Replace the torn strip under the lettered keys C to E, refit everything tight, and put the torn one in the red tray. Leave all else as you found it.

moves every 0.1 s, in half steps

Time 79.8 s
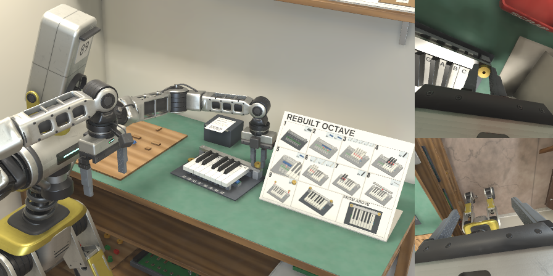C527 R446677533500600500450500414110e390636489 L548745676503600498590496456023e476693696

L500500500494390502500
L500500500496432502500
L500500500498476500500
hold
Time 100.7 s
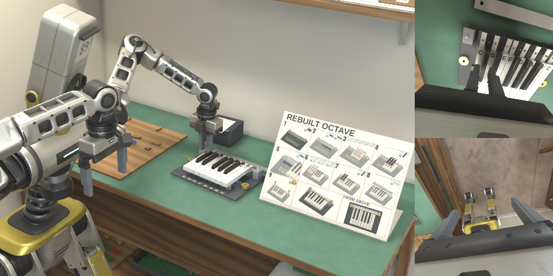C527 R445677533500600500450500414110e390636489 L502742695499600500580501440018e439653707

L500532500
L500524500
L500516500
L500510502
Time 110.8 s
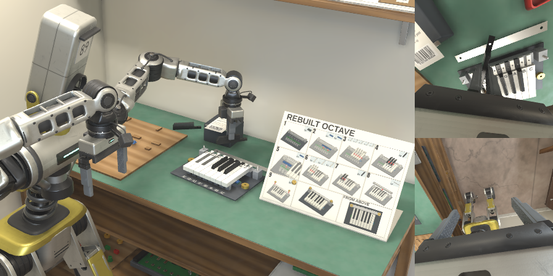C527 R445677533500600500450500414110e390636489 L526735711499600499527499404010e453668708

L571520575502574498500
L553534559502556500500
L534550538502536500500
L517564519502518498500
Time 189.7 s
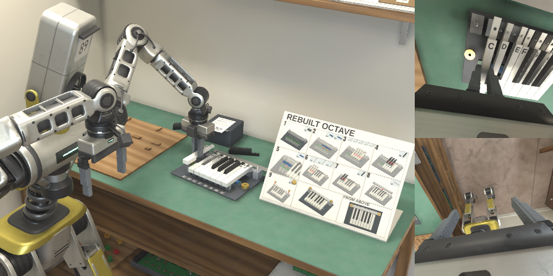C527 R445677533500600500449500414110e389635489 L495744692500600500580500440013e440643701

L502526498
L500524500
L500520500
L502514500
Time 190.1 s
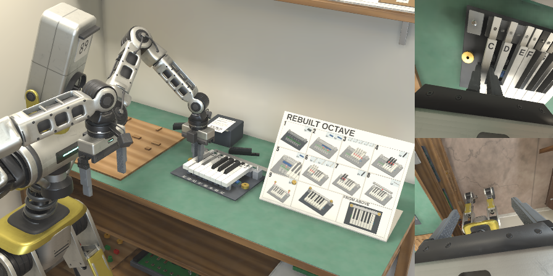C527 R445677533500600500449500414110e389635489 L495750692500600500580500440013e443645702

L500510500
L500506500
hold
hold
L500502500500500500510
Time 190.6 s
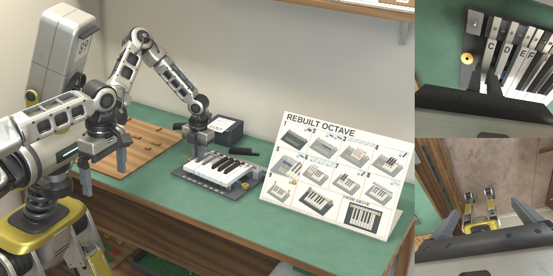C527 R445677533500600500449500414110e389635489 L495751692500600500580500440013e444646702

L500502500500500500505
hold
hold
L500494500
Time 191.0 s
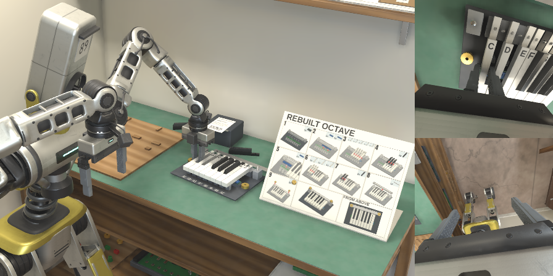C527 R445677533500600500449500414110e389635489 L495751692500600500580500440018e444646702

L500484500
L502470502500502500500
L508456504500506500500
L523454515500516500500
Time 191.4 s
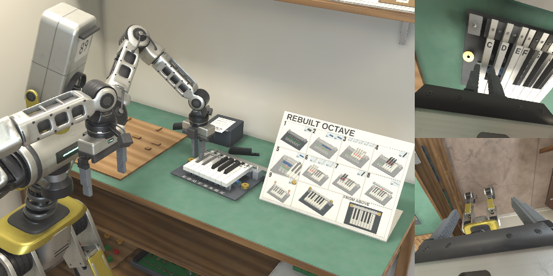C527 R445677533500600500449500414110e389635489 L496746692500600500579500439018e441644701

L545464530500532502500
L568480547500548502500
L585494558500560500500
L593500564500568500500
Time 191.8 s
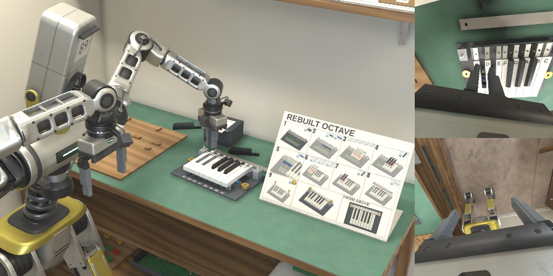C527 R445677533500600500449500414110e389635489 L510739702500600500554500416018e446652705

L595500567500570500500
L593502564500568498500
L587502562502564498500
L570504549502552500500
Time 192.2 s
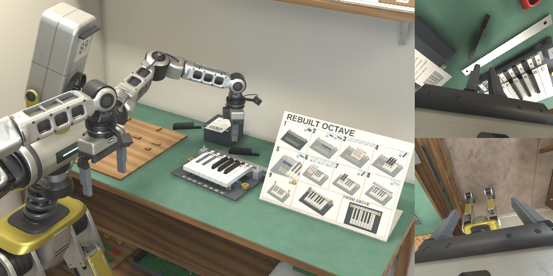C527 R445677533500600500450500414110e389635489 L530739716500600499506499400018e460669705

L545506532502534500500
L523506519502518498500
hold
L502500502502502500500
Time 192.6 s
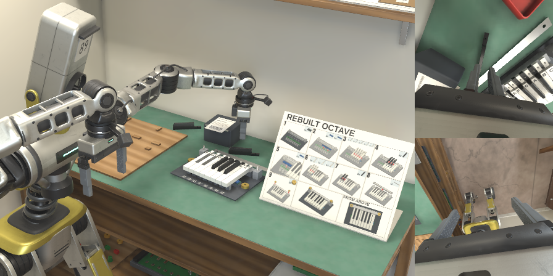C527 R445677533500600500450500414110e389635489 L536740720500600499489499401018e467678703

hold
L502500500
hold
hold
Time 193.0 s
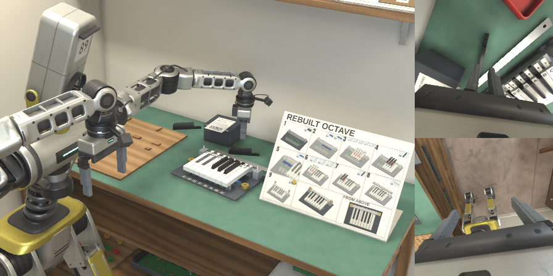C527 R445677533500600500449500414110e389635489 L536740720499600500489500401018e467678703

L500512504500500500505
L500526506500502498500
L502544506500504500500
L502552508500504500500
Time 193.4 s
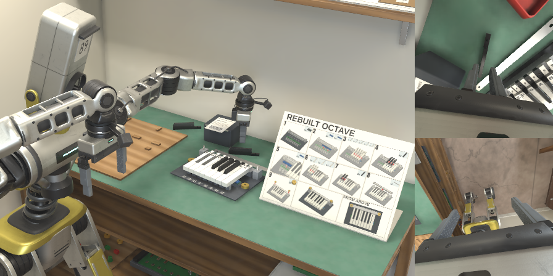C527 R445677533500600500450500414110e389635489 L536744721500600500488500401023e468680703

L500550504
L498540502
L500526500
L502514500
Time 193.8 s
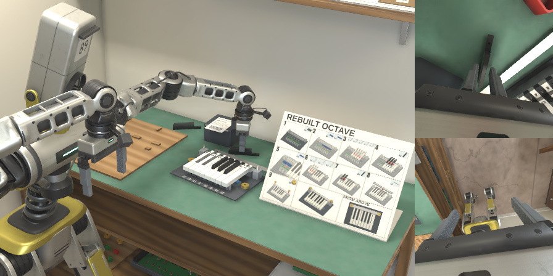C527 R445677533500600500450500414110e389635489 L536754722500600500486500401023e469683702

L500506500
hold
hold
hold
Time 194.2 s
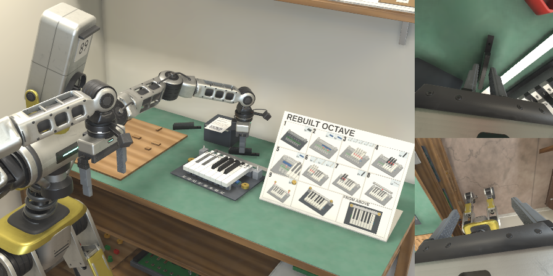C527 R445677533500600500449500414110e389635489 L536755722500600500486500401023e469683702

L500500500500500500477
hold
hold
hold
hold
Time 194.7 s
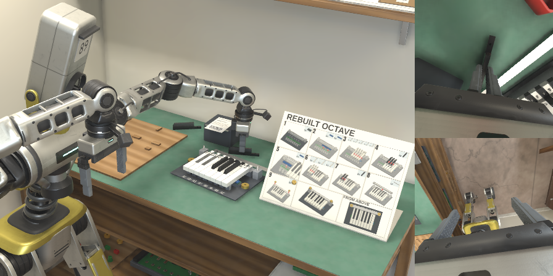C527 R445677533500600500449500414110e389635489 L536755722500600500486500401010e469683702

hold
L500488500
L500474500
L500452500
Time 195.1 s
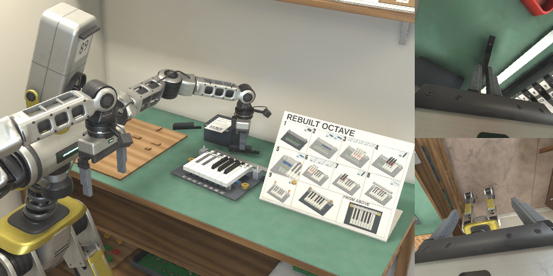C527 R445677533500600500449500414110e389635489 L536751722500600500486500401010e469682702

L498436498500498500500
L490434490500488500500
L477444475500476500500
L456464450500452500500
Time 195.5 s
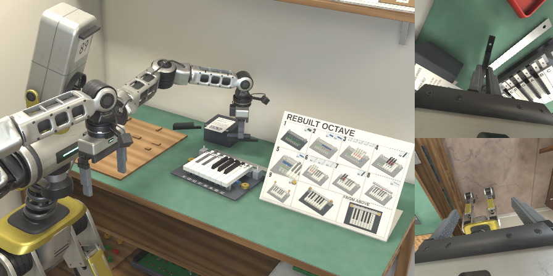C527 R445677533500600500449500414110e389635489 L533738718501600501500501400010e464673704

L435482429500430500500
L420494416498418500500
L414500410496412502500
L422506416498418502500
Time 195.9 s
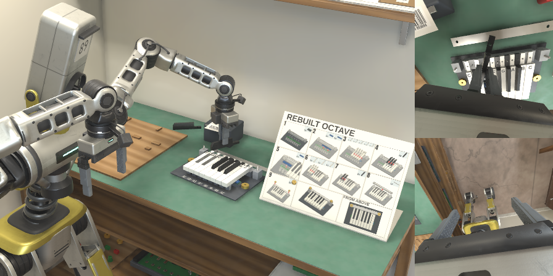C527 R445677533500600500449500414110e389635489 L516737699500600500559500419010e451656705

L435510429498430500500
L456514452498454500500
L477514475498476500500
L492510492498490500500
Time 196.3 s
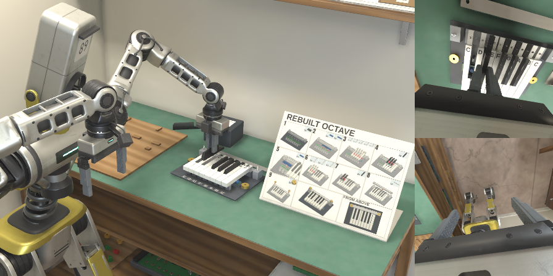C527 R445677533500600500449500414110e389635489 L507740691500600500580500440010e446649703

L500504498
L502500498500500500500
hold
hold
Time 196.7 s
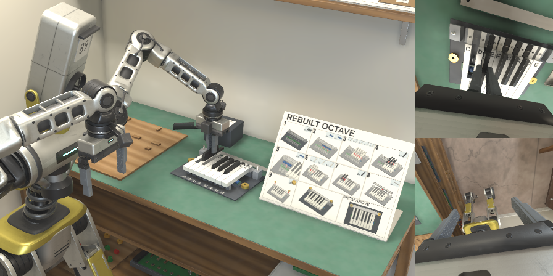C527 R445677533500600500450500414110e389635489 L508740690500600500580500440010e446649703

L500506502
L500514502
L500520500
L500524500
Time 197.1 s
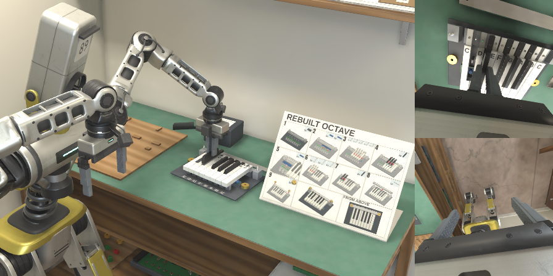C527 R445677533500600500449500414110e389635489 L507742691500600500580500440010e447650703

L500524500502500500500
L500522500
L500516500
L502510500
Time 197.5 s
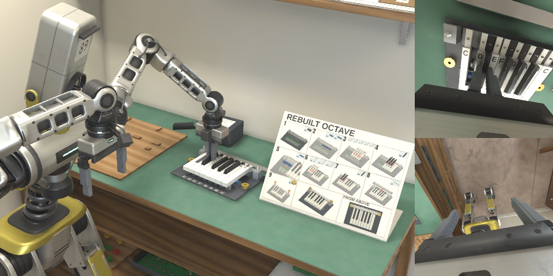C527 R445677533500600500449500414110e389635489 L507747691500600500580500440010e449651704

L502504500
hold
hold
L500502500500500500510
L500502500500500500508
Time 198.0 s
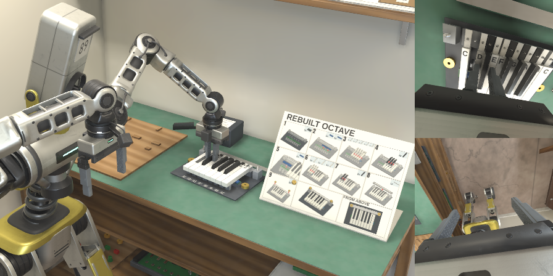C527 R445677533500600500449500414110e389635489 L507748691500600501580500440020e450652704

hold
hold
L500496500
L500486500
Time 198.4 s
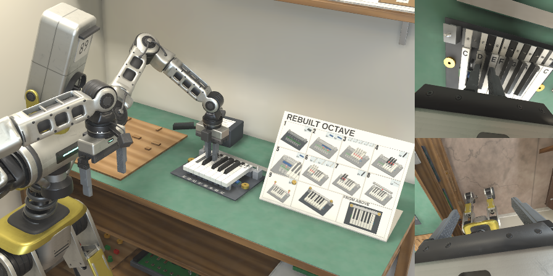C527 R445677533500600500449500414110e389635489 L507747691500600501580500440018e449652704

L500470504
L498456510500502500500
L491456530498508500500
L481466557500516500500
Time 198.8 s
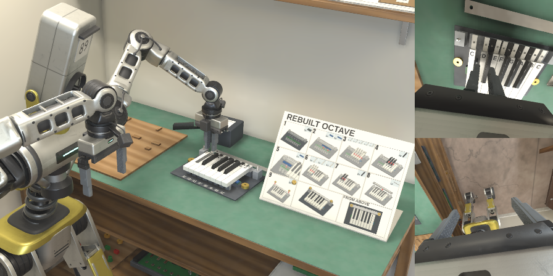C527 R445677533500600500449500414110e389635489 L506738695500600500577500437018e445648703

L472480581500522500500
L467492599500528502500
L465500608500530502500
L463502610500530500500
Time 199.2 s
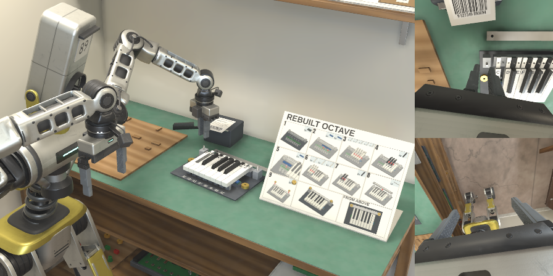C527 R445677533500600500449500414110e389635489 L499737717500600500563500422018e436649705

L463500610500530500500
L463500610502532500500
L465500610502532500500
L465500610502532500500
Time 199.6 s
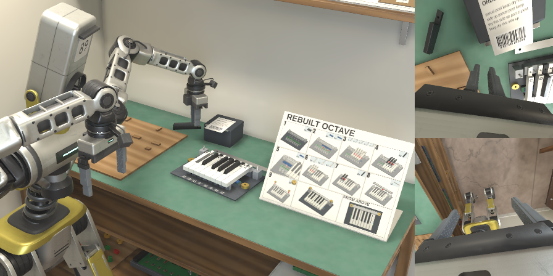C527 R445677533500600500449500414110e389635489 L491737742500600500543500410018e432656709

L463500610502532500500
L463500610502530500500
L467504603500528500500
L474510589500526502500
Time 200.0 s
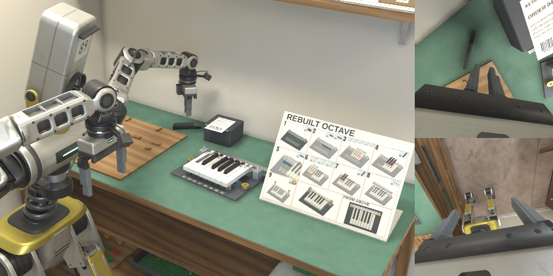C527 R445677533500600500450500414110e389635489 L483737765500600499522499403018e435666712

L481514565502518502500
L490514536504510500500
L497510516502506500500
hold
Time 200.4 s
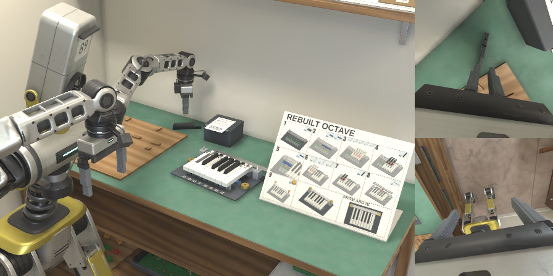C527 R445677533500600500449500414110e389635489 L480740772500600500515500401018e441674712

hold
L500500500
hold
L500506502502500500505
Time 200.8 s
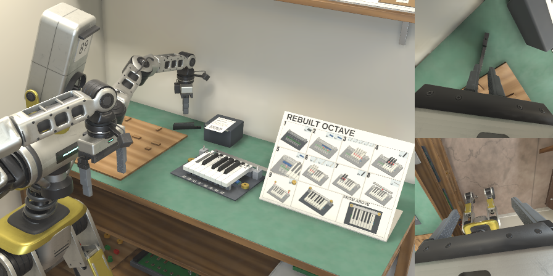C527 R445677533500600500449500414110e389635489 L481740772500600500515500401018e442674712

L500518504
L500534506500502500500
L498550508500504500500
L500552506500504500500
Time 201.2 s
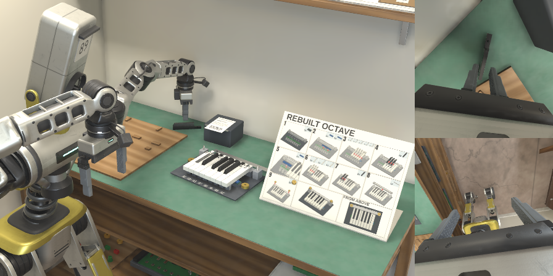C527 R445677533500600500450500414110e389635489 L480749773500600500513500401023e443679712

L500544504
L500532500
L500518500
L500508500
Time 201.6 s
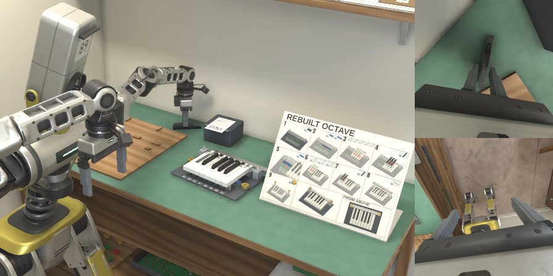C527 R445677533500600500449500414110e389635489 L480755774500600500513500401023e445684712

hold
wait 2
L500500500500500500477
hold
hold
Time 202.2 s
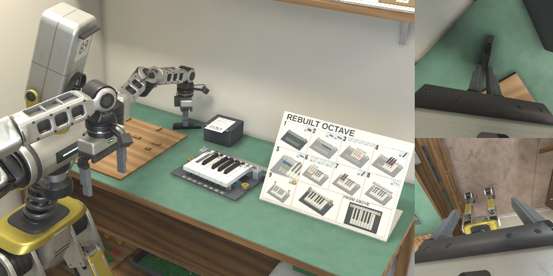C527 R445677533500600500449500414110e389635489 L480755774500600500513500401010e446684712

hold
hold
hold
L500490500
L500478500
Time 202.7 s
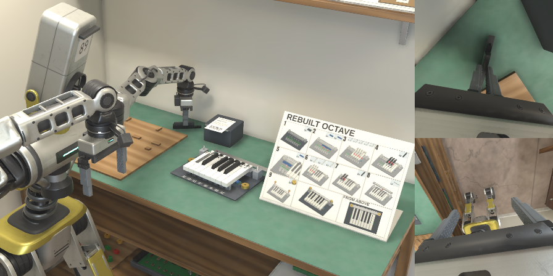C527 R445677533500600500449500414110e389635489 L480753774500600500512500401009e445684712

L500458500
L500442500
L498432500e496458500
L500430498
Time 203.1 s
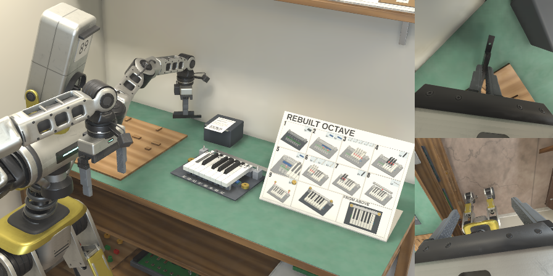C527 R445677533500600500449500414110e389635489 L480740774499600501512501401010e444676712

L502432494
L503436488500496500500
L510452464498488500500
L517470437498482498500
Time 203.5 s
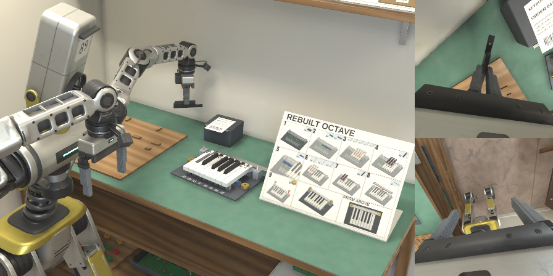C527 R445677533500600500449500414110e389635489 L482728768500600500518500402009e440667711

L524484415500476498500
L527494399500470500500
L529500391498468500500e475444479
L531502387498466500500
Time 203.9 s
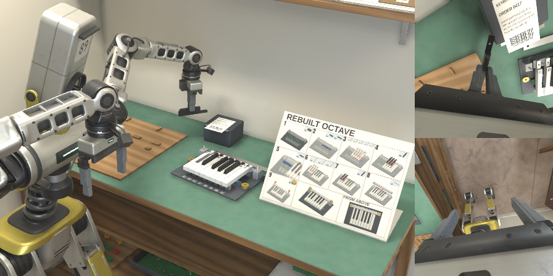C527 R445677533500600500449500414110e389635489 L488726746500600501540501408009e430653708

L531502385498466500500
L531502387498466498500
L531502387498466498500
L531500387498466500500
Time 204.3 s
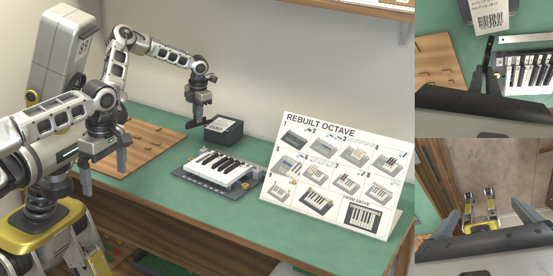C527 R445677533500600500449500414110e389635489 L495727721500600501562501421009e431644703

L531502387498466500500
L531504391498468500500
L526514407498472500500
L521526429498478498500e537488486
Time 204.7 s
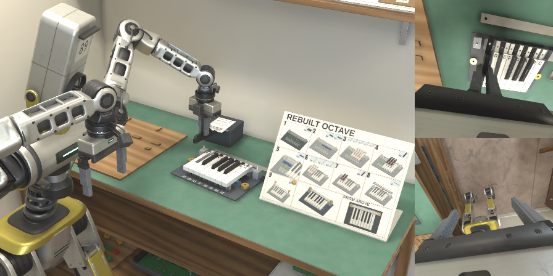C527 R445677533500600500449500414110e389635489 L501729699499600501578501437009e437639699

L512542457500486498500e534500494
L505552480e530512503
L502544494
L500530500
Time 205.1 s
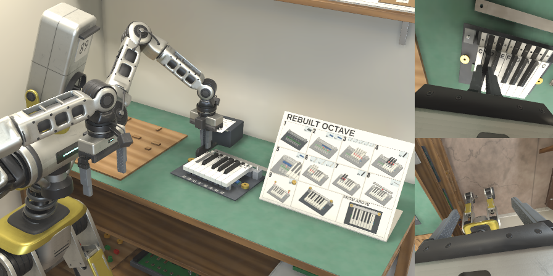C527 R445677533500600500450500414110e389635489 L502738695500600501580500440009e444640698

L500516500
hold
hold
hold
L500504500
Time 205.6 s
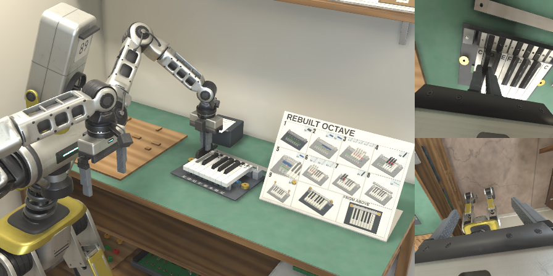C527 R445677533500600500449500414110e389635489 L502740695500600501580500440009e445641699

L500512500498498500500
L500520500
L500526500500500500500
L498526500
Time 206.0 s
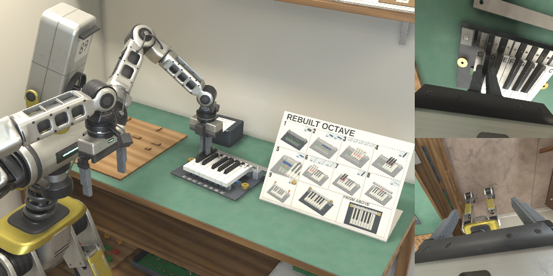C527 R445677533500600500449500414110e389635489 L502744695500600500581500441009e447643699

L500520500
L500514500
L500510500
hold
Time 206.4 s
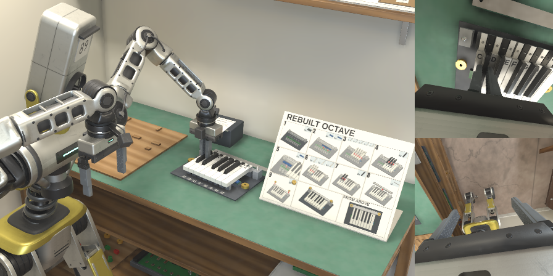C527 R445677533500600500449500414110e389635489 L502747695500600500580500441009e448644700

L500502500
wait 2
L500502500500500500510
L500502500500500500508
hold
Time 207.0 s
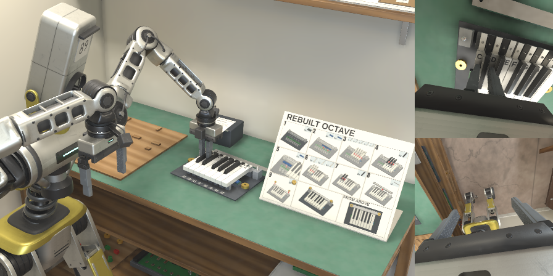C527 R445677533500600500449500414110e389635489 L502747695500600500580500441017e448644700

hold
L500492502
L500482500
L504468502500494500500
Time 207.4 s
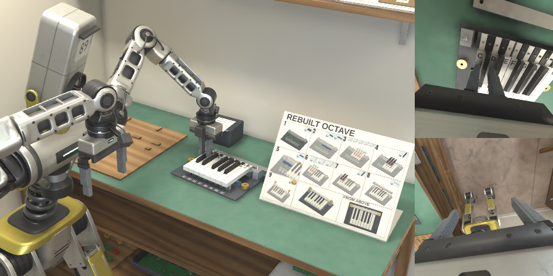C527 R445677533500600500449500414110e389635489 L502745695500600500581500441017e447643700

L512458505500484500500
L527462513500464500500
L543480524500440500500
L555496529500422502500
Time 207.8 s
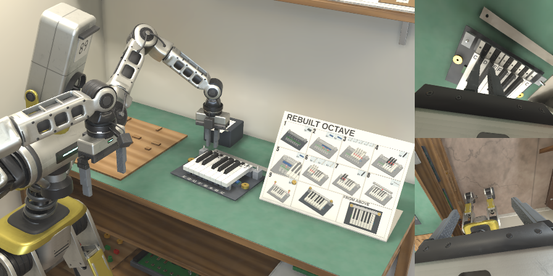C527 R445677533500600500449500414110e389635489 L508738698500600500594500465017e448642698

L563502531500412500500e555516489
L567504533500408498500e557520489
L566504535500406498500e555528491
L564506535500408500500e553534490
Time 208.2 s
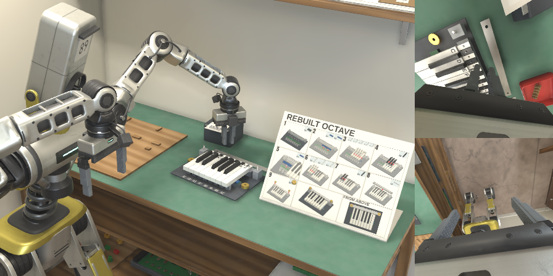C527 R445677533500600500449500414110e389635489 L524739706500600500591500541017e461647696

L561506533500412500500e551536490
L551504526500426498500
L537502518502448498500
L522502511502472500500
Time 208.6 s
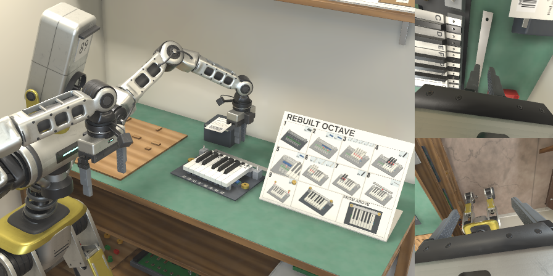C527 R445677533500600500449500414110e389635489 L533740711500600500561500579017e470654694

L508500504500490500500
L502500500500498498500
L500500500
hold
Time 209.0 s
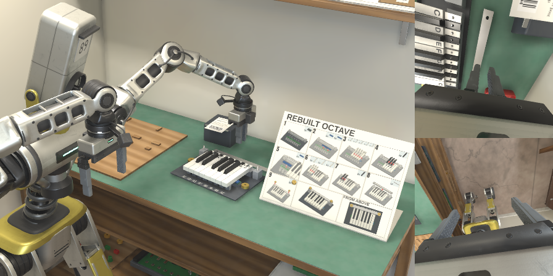C527 R445677533500600500449500414110e389635489 L534740711500600500559500581017e471655694

L498508498500500500514
L496520494
L492538490
L491556488500502500500
